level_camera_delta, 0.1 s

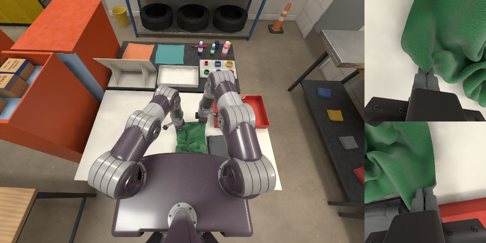R 127 904 459, -1 100 6, -2 -6 100, 7. L -29 963 424, 1 100 1, 31 1 -95, 5. Base. Head 0 63. Camera 1017, 0 89 45, 100 0 0

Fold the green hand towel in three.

R497492502505499500499 L486482505504505499495
